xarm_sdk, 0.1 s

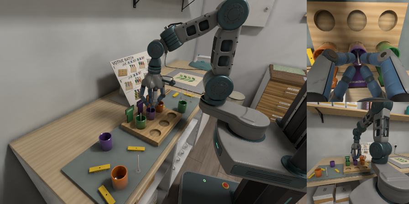R 494 -42 129, 3 5 -100, 90 43 5, 22, tips 0 -20 158, 20 0 157, 0 20 157, -20 0 157. Camera 357 580 520, 17 -84 -52, -97 -23 5
arm.set_servo_cartesian([493.5, -42.4, 129.5, 177.4, -1.8, 115.7])
arm.set_gripper_position(115)
arm.move_thumb(0.0, -20.4, 157.6)
arm.move_index(19.9, 0.0, 157.2)
arm.move_middle(0.0, 20.3, 157.4)
arm.move_ring(-20.1, 0.0, 156.9)

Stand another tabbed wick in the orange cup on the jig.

arm.set_servo_cartesian([478.4, -75.7, 149.0, 177.7, -1.8, 115.7])
arm.set_gripper_position(138)
arm.move_thumb(0.0, -23.5, 157.2)
arm.move_index(22.3, 0.0, 157.5)
arm.move_middle(0.0, 22.7, 157.1)
arm.move_ring(-22.2, 0.0, 157.2)
